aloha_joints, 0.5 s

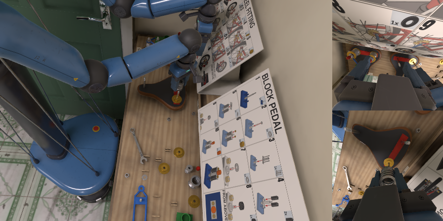R joints -27 28 76 0 -104 -103, 541 20 154, 0 0 -100, 77 64 0, 38. L joints -3 32 81 0 -114 3, 610 186 224, 0 0 -100, 0 -100 0, 94. Torso joints 815. Base. Camera 432 -544 865, 7 52 -85, 99 3 11
[-0.057, 0.567, 1.420, 0.000, -1.987, 0.057, 1.00, -0.473, 0.483, 1.335, -0.003, -1.822, -1.798, 0.40, 0.815, 0.000, 0.000, 0.000]

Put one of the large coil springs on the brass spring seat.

[-0.057, 0.568, 1.418, 0.000, -1.986, 0.057, 1.00, -0.464, 0.494, 1.289, -0.003, -1.783, -1.806, 0.30, 0.815, 0.000, 0.000, 0.000]
